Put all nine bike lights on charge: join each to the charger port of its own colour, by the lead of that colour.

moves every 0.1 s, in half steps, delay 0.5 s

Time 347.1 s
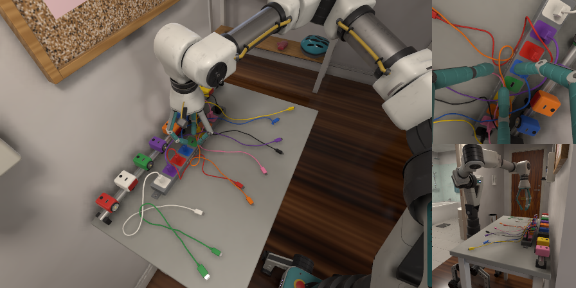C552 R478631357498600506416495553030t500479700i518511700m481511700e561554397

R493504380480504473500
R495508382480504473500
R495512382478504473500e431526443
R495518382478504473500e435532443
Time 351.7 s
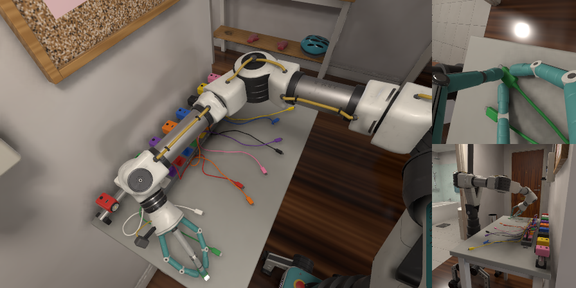C552 R485666279548568445456573552013t500493700i514507699m486507699e521588369

Ri484494494m516494494
R502500498
Rt500504499
hold
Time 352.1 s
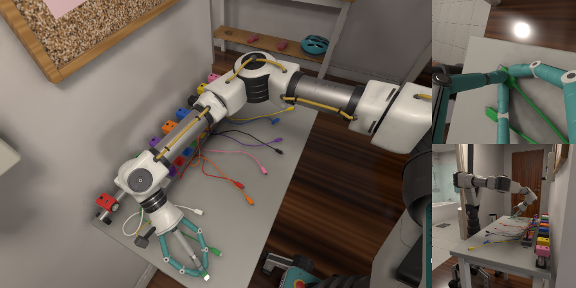C552 R485666279548568445456573552006t500499696i513505699m487505699e521588369

hold
Ri484495494
Rm516495494
hold
hold
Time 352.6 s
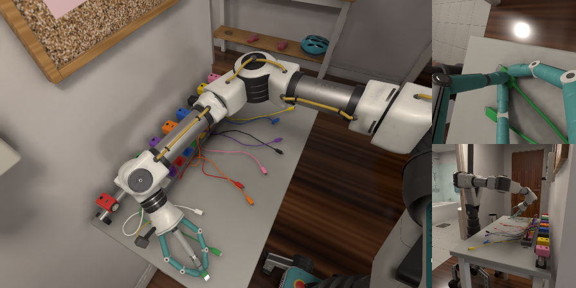C552 R485666279548568445456573552005t500500697i512505698m488505698e521588369

hold
hold
R500500498
hold
Ri483496494m517496494
R502500498
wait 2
R502496498
R502490498500500502500
R502480498503500504500
R500468498505498505500t500503499i482496494
R500456498509496507500m518495494
R500446500512496510500
R501438504518494516500
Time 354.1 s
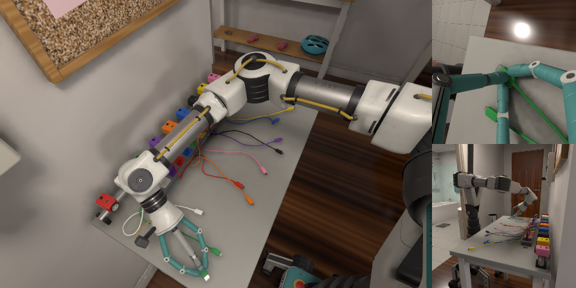C552 R485666279548568445456573552005t500500697i512505699m488505699e521588369

R500432512521492519500e505418503
R499428518526490525500e508408503
R496430527530490526500t500502500e512408502
R495434537531488530500e519408503
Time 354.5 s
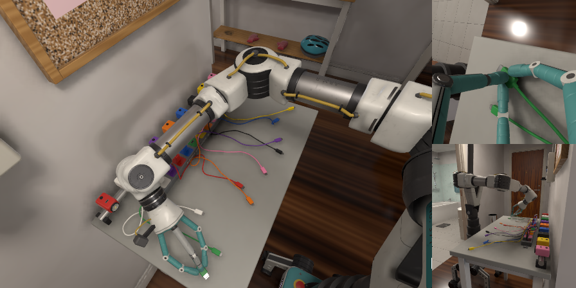C552 R485662280547570447454571553005t500500697i512506699m488506699e522584370

R492440546531488532500e525418508
R492450554531488532500m518496493e530424510
R491458560531488532500
R489468564531488532500
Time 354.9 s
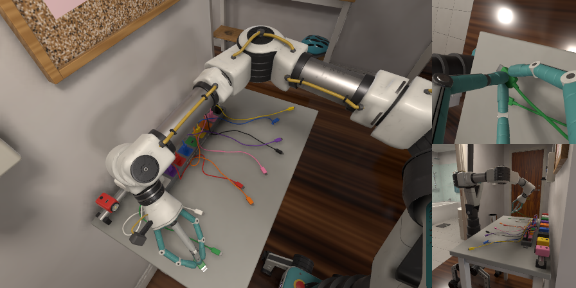C552 R484652282541581457444559558005t500500697i512506699m488506699e523571371

R487476567531488534500m518496494
R488484568529488534500
R488490570529490534500t500502499
R486496571527488534500
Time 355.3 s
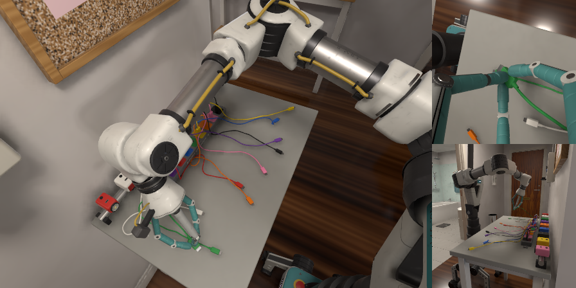C552 R481642291527593475431536563005t500500697i512506699m488506699e527556372

R484502571528488536500e542478526
R484508569528488536500
R484512567526488537500t500501500
R483516565524490537500i480496493m519496493
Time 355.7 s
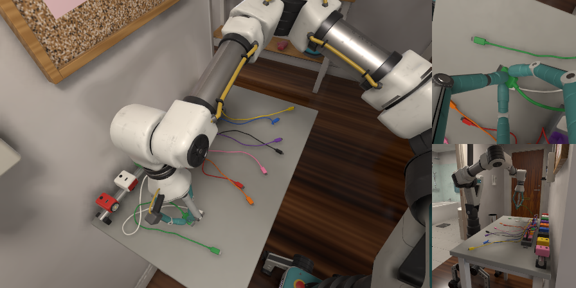C552 R478638304508599494422511562005t500500697i512506699m488506699e533547375

R483522561523490535500t500504498i486493495m513494495
R483524553521490531500
R484524545518490528500
R485520537516492524500
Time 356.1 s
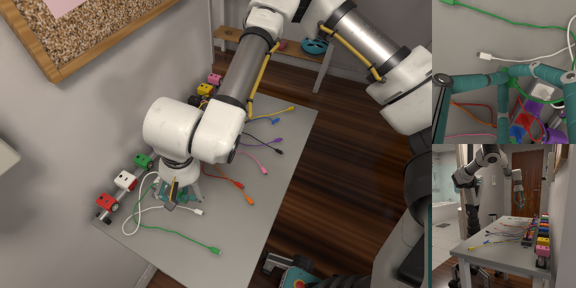C552 R474639318487599509419484556005t500501697i512505699m488506699e540543379

R490516526511494521500e515528522
R492510515i487497495e510516513
R497504505503498508500
hold
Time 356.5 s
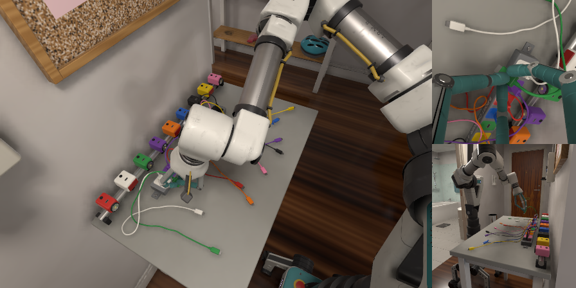C552 R469642330466592521421461547004t500502696i511503699m489503698e545545385

hold
hold
Rt500494502i496503499m504502499
Rt500493503i497504500m503503500
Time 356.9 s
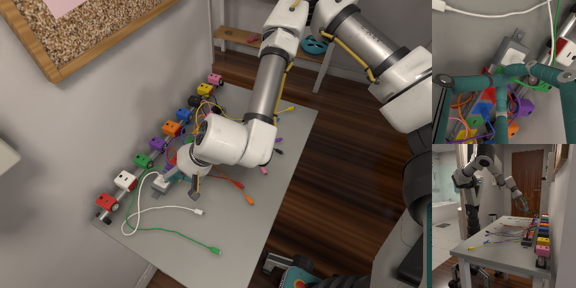C552 R466645336454585525425448541004t500504695i511501698m489502698e547550388

hold
hold
Rt500504499i492497497m508497497
Rt500508496i487494494m513494494
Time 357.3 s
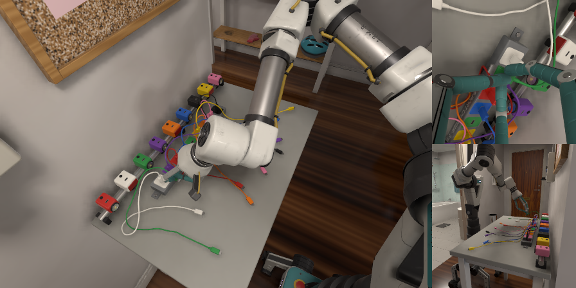C552 R466645336453585525426447541004t500504695i511501698m489502698e547550388

R503498495497498496500t500507497m513494495
R507498495497494494500
R511498494495490491500
R515498494492486489500i487498496
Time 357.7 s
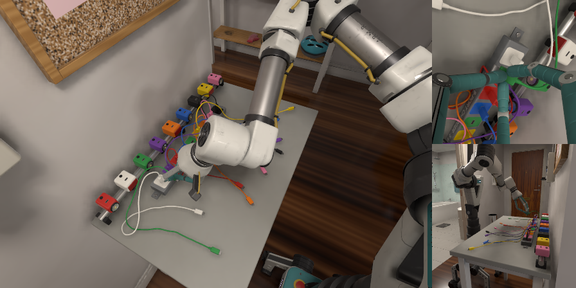C552 R466645336453585525426447541005t500497698i511504699m489505699e547550388

R521500491490484487500
R525504488489480483500
R529508488489478479500
R531510489489476477500t500496502i494503499m507499498
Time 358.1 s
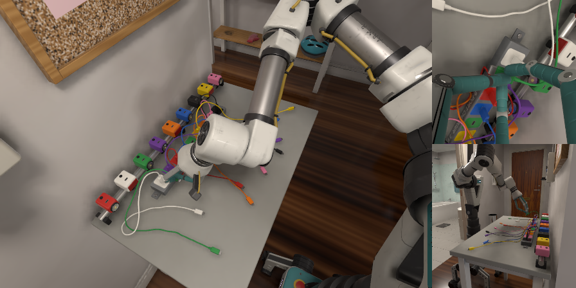C552 R466645336454586524424449540005t500504695i511501697m489503698e548550388

R533512491488474475500t500492503i498506501m503502500
R533514491488470473500e522492509
R531516489488468471500i498504500e508492501
R529518492489470469500t500502500i494499498m506498498
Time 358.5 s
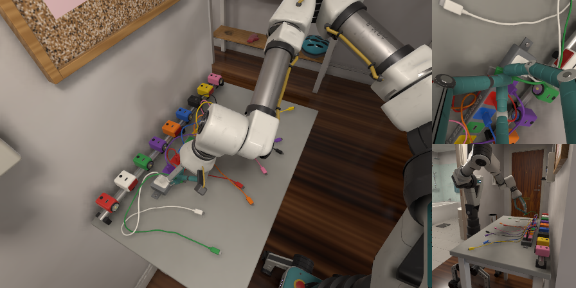C552 R470646334459590516417456535005t500505695i510499697m489503698e552549391

R527520492489470469500t500507497i488495495m512494495
R527522492491470469500t500508497i487494495m513493495
R525524494493470469500m513494495
R525526492495470468500t500503499m513496495
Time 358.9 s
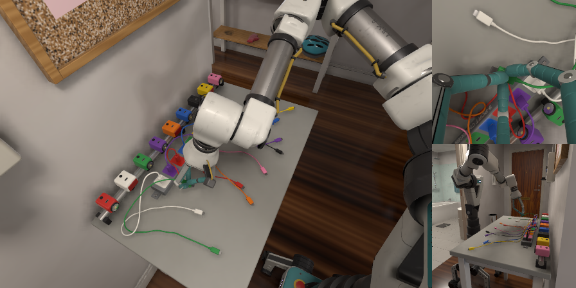C552 R476649332471596504407471524004t500498697i511504699m489505699e556548393

R523526493495470468500
R523528493498472472500
R521530495499480480500
R521532495500488488500
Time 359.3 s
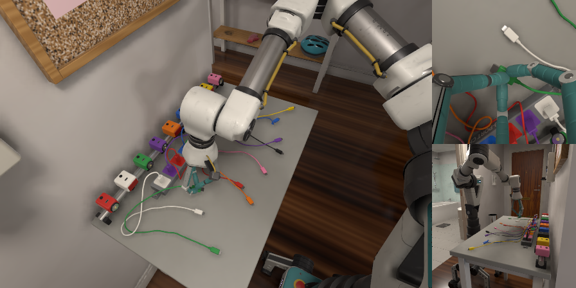C552 R482653331489599494401489508004t500502696i511503698m489503698e554548392

R520530497501494494500t500496501i493500498m507502498e492512499
R516526498t500492503i497503500m502504500
R510522499
R506516497500500500500i498502500
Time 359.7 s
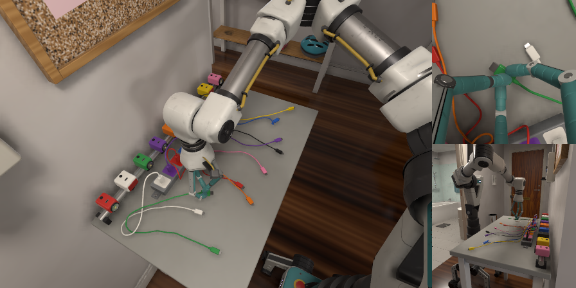C552 R487658330508599491401507490005t500504695i511502698m489501698e548551389

Rt500493501i501502500m500503500
R502502498t500486501i505504500m495505501
R502502498t500483502i507505501m493506502
Rt500487501i506504501m493505501
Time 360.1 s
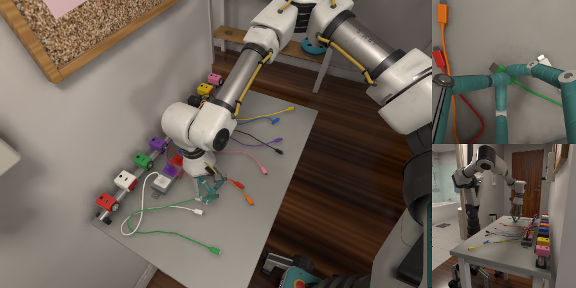C552 R491663330514599492402513485003t500501696i511503698m489502698e545554388

Rt500495500
Rt500499500m499501500
hold
hold
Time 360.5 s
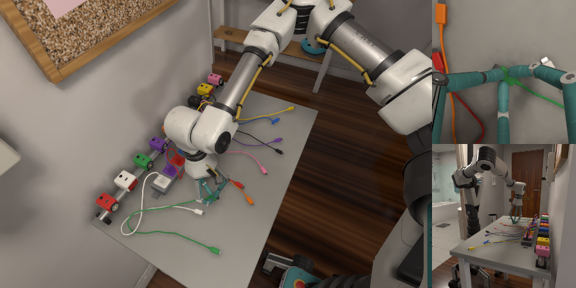C552 R491665330514599492402513484012t500490698i512507699m488506698e545555388

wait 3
R500496498
hold
R500492498
R500490498501500496500
R499484496503500492500
R499478492506498483500
R497474490508498475500
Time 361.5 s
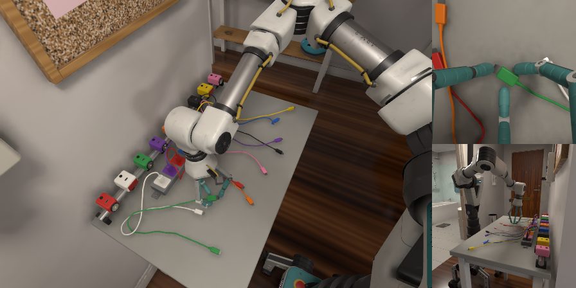C552 R491665330514599492402513485030t500478700i518511700m481511700e545555389

R498472486511496466500
R498472484511496462500
R497474480512496460500
R499476478512496460500
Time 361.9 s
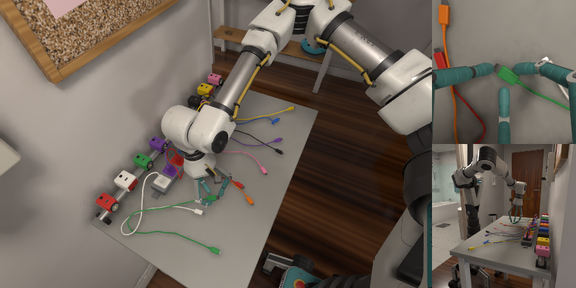C552 R491664330517598493402516485030t500478700i518511700m481511700e544554388

R500478476512496458500
R502480475512496458500
R502482473512496460500e432528419
R502486475513496462500
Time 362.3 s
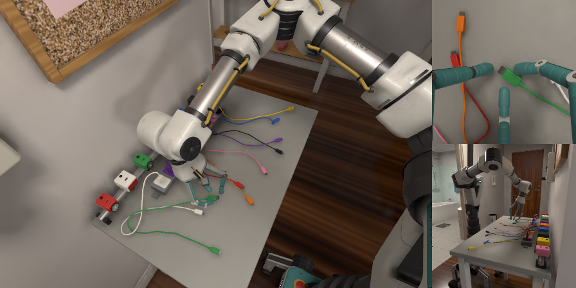C552 R492659328536593499408535484030t500478700i518511700m481511700e535553380

R501488480512498468500
R502492486508498475500
hold
hold
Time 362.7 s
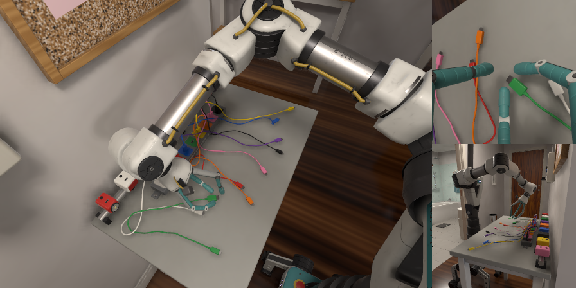C552 R494655325557582506420558486030t500478700i518511700m481511700e523556368

hold
hold
hold
R496504503t500501500i499499500m501499500
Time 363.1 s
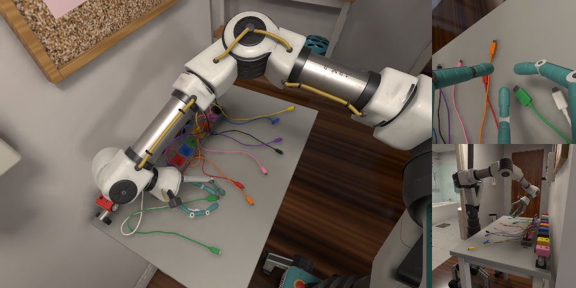C552 R494652323571569512432572489030t500478700i518511700m481511700e515561356

R494510511500502500500t500505499i493496498m507496498
R487520520t500502500i499499500m502499500
R482530527500504500500
R480538527500504500500
R483544523500506500500
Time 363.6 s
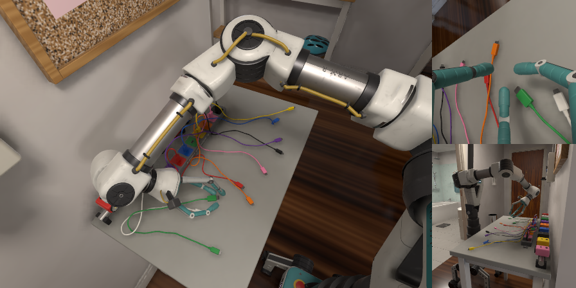C552 R495652323572568512433573489030t500478700i518511700m481511700e514562355

R488544516m499500500
R495542507502504500500e495532493
R500532502502504502500e493522493
R500522500e495514495
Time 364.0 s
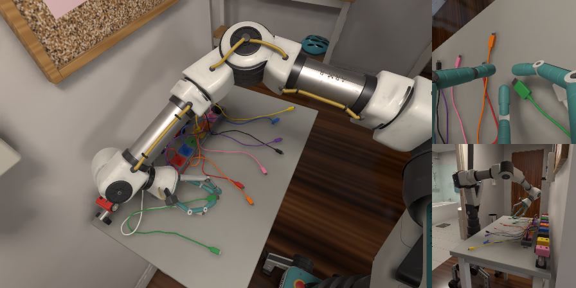C552 R492656326572568511433573490025t500481700i516509699m484510700e513565355

hold
R502504498
R502502498500500500500
Rt500505500i495500501m504500501
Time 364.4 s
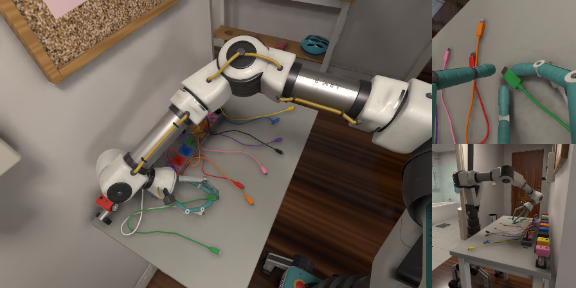C552 R490664329573568509433573492026t500481700i517510700m483510700e513571355

hold
R504502497t500505500i495500500m505500500
Rt500505500i499502500m501502500
Rt500505500
Rt500505500
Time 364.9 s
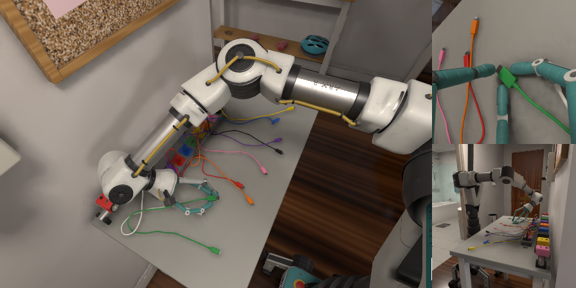C552 R490666329573568508432573493024t500481700i517507699m483507699e512572354

Rt500505500i499502500
Rt500505500
Rt500501500i498502500m502502500
Rt500504498i493498498m507499498
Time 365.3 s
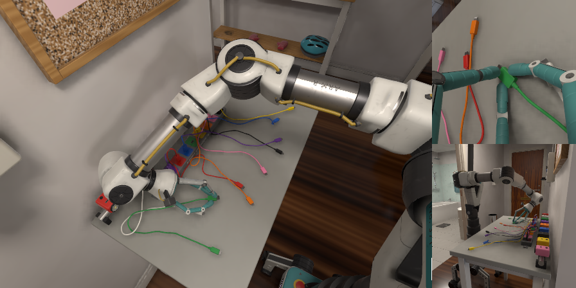C552 R490666329573568508432573493014t500489700i513505699m486505699e512572354

Rt500508496i487495496m513495496
Rt500510495i483493494m517493494
hold
Rt500507497
Rt500506498i483494494m517494494
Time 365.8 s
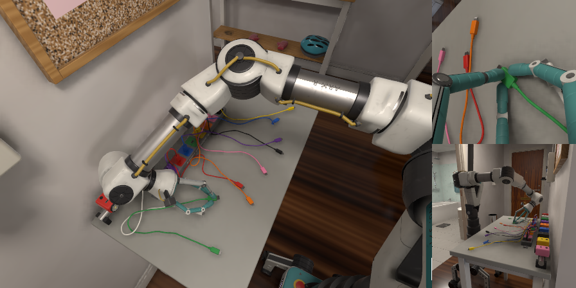C552 R490666329573568508432573493009t500496699i513505699m487505699e512572354

R502500498
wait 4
R502496498
R502490500
R500484500498502502500
R496476501499502506500t500505499i482495494m518495494
R494474501500506512500t500504499i482495493
R492474501499508518500
R492476503499512522500m518495493
R490476503498514529500
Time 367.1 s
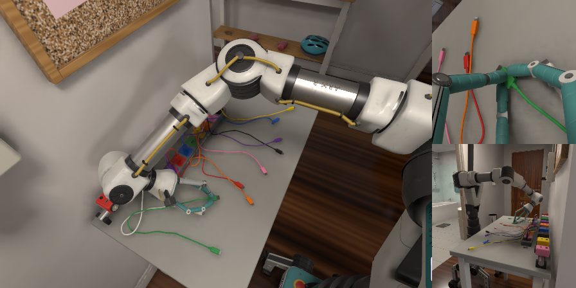C552 R490666329573568508432573493006t500498697i512504699m487504699e512572355

R490478503501516532500e543448548
R488476504500518538500i482495493
R486476504502518540500
R484478504502520542500
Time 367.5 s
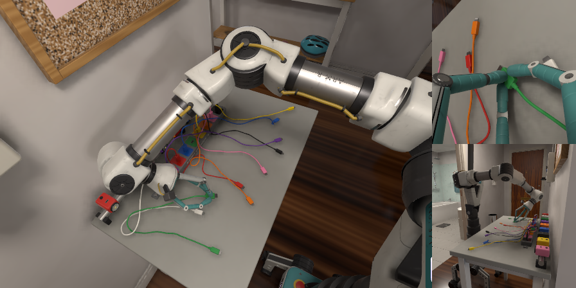C552 R488662330568574505427568494006t500498698i512504699m487505699e514568358

R484480504504520542500i481496493m518496493
R484482502504520542500t500503499
R484484502506520542500e554456535
R482486501506520542500
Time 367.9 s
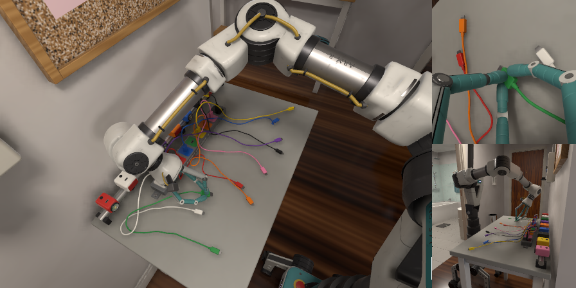C552 R485659330552585499415552502006t500498698i512504699m487505699e521559366

R480486501508520541500
R482488501508520541500
R482490501510518541500
R482492501512518541500
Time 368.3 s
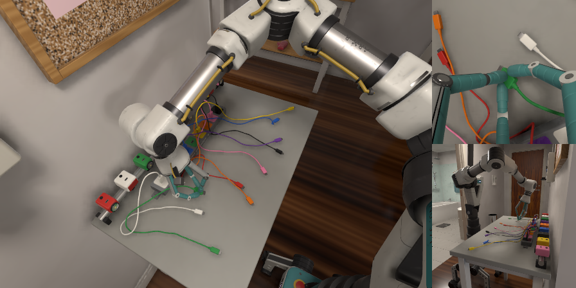C552 R480657331526597497405526515006t500498698i512505699m487505699e534549377

R482492501514518540500m519496493
R482494499514520540500e520494511
R482496501514520538500e512516516
R482498499515518536500e505530520
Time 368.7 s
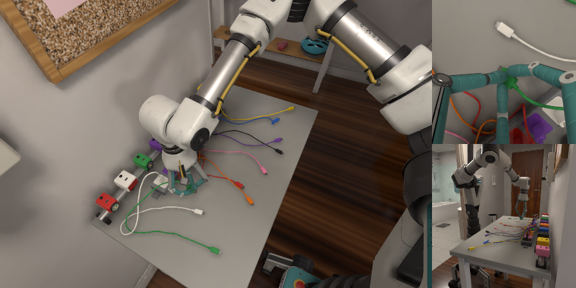C552 R476656332504600499403505525006t500498698i512505699m487505699e540543380

R484498498515516532500e499542520
R486496498515514530500e495554519
R488496498512512525500i480496492e494544515
R490498499509510521500e493532507
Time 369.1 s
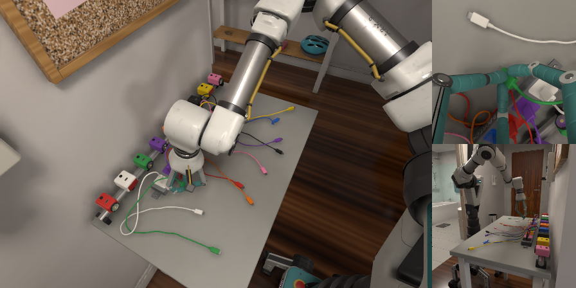C552 R471655333481598508409480535006t500498698i512505699m487505699e544540381

R492498499e494520501
hold
hold
hold
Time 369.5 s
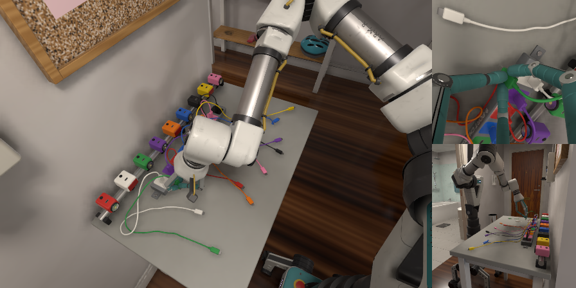C552 R467654334464592518418460541006t500498698i512505699m487505699e544545384

Rt500502499
hold
R500502500503500504500m520496493
R498508500507500509500
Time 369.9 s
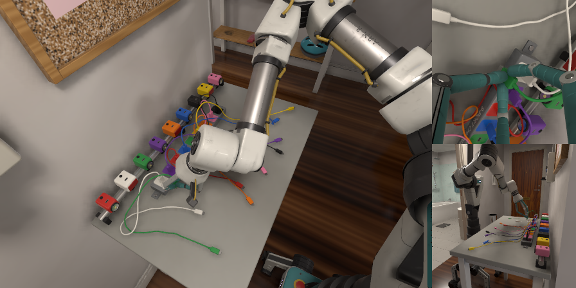C552 R465654334459588522422453542006t500498698i512505699m487505699e543549385

R496520501511500519500e494558515
R494528501514500526500e493588521
R492532501516500528500t500502500e493608523
R492530501516500528500e497608521
R492524501514500524500e500596514
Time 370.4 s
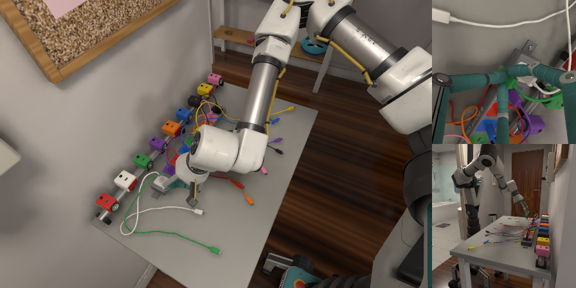C552 R465654335458588523423453542006t500498697i512505699m487505699e543550385

R492522501509500517500e503576510
R492516503505500509500e505550507
R490510503
hold
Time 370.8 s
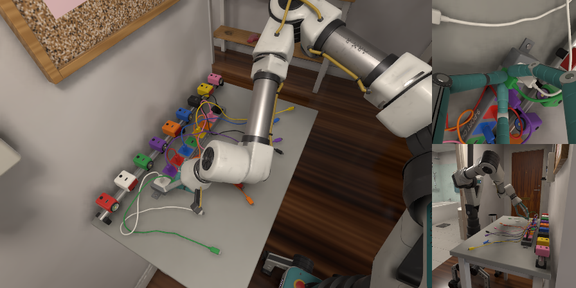C552 R463658336448581529429441538006t500498698i512505699m487505699e541561387

R496500501
hold
hold
hold
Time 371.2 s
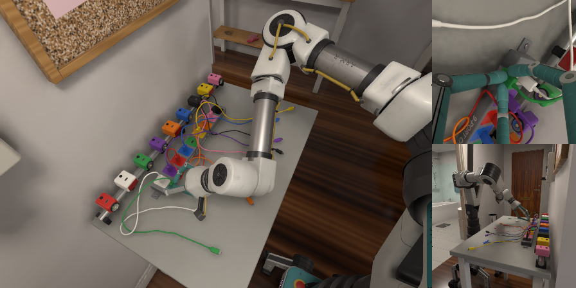C552 R461662337440573533436431535006t500498698i512505699m487505699e541575389

R496494501t500501500i490498497m510498497
R492492503t500499500i500500501m500500501
R490490503i501501500m499501500
R490490503t500499500i501502500m499502500
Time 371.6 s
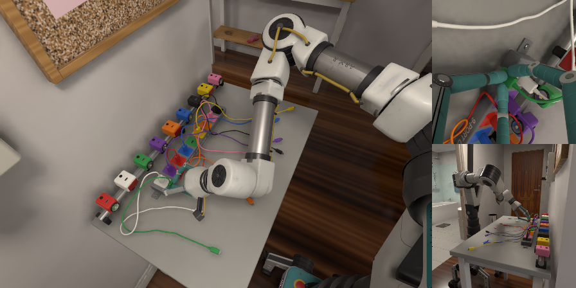C552 R460662337439572533437431534006t500498698i512505699m487505699e541576389

R488488504498500500500t500500499i501502499m499502499
R488488504497500496500t500500499i502502499m498502499
R485488506492500487500t500493500i503503500m497503500
R483490509489500479500t500493500i502503501m498503501
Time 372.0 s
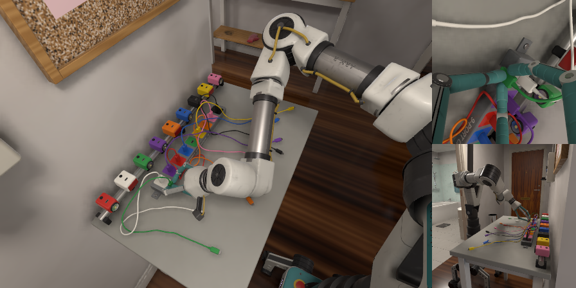C552 R460662337439572533436431534009t500496698i513504699m486504699e541576389

R481490509486500474500t500493500i500501501m500502501e506458499
R483492509484500472500t500497500i498500500m502500500
R486492504489500479500m503499500
hold
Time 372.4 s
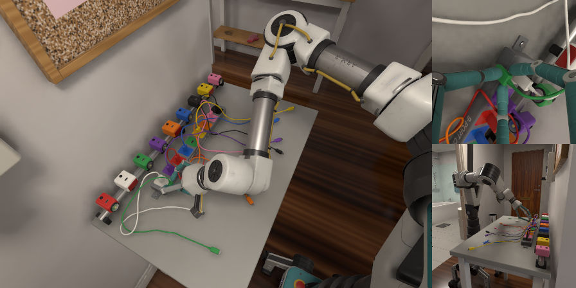C552 R459661338441574532435432535017t500490699i515507698m484507698e541575389

Rt500503500i499500500
Rt500499500i498499500m502499500
Ri497498500m504498500
Rt500501500i497498500m504498500
